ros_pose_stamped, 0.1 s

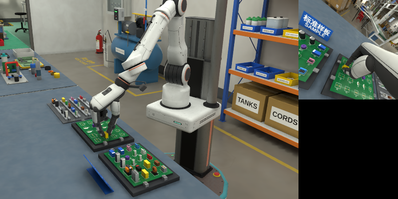R 611 41 52, 1 -1 -100, 92 -38 1, 0, tips 22 53 176, 24 80 178, 9 64 89, -15 61 79, -31 59 72. Base. Camera 1356 882 605, -72 -60 -35, -64 76 3
pose: {position: {x: 0.6106, y: 0.0412, z: 0.0524}, orientation: {x: 0.831, y: 0.556, z: -0.001, w: 0.007}}
gripper: {position: 0.0000}
thumb: {thumb_x: 0.0223, thumb_y: 0.0531, thumb_z: 0.1765}
index: {index_x: 0.0238, index_y: 0.0800, index_z: 0.1785}
middle: {middle_x: 0.0094, middle_y: 0.0637, middle_z: 0.0890}
ring: {ring_x: -0.0145, ring_y: 0.0608, ring_z: 0.0794}
little: {little_x: -0.0310, little_y: 0.0590, little_z: 0.0725}
base: {forward: 0.0000, left: 0.0000, turn_left: 0.000}

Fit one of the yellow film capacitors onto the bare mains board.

pose: {position: {x: 0.6090, y: 0.0403, z: 0.0463}, orientation: {x: 0.831, y: 0.556, z: -0.004, w: 0.005}}
thumb: {thumb_x: 0.0258, thumb_y: 0.0728, thumb_z: 0.1696}
index: {index_x: 0.0267, index_y: 0.0588, index_z: 0.1705}
middle: {middle_x: 0.0094, middle_y: 0.0636, middle_z: 0.0888}
ring: {ring_x: -0.0144, ring_y: 0.0610, ring_z: 0.0790}
little: {little_x: -0.0304, little_y: 0.0589, little_z: 0.0726}
base: {forward: 0.0000, left: -0.0002, turn_left: 0.000}
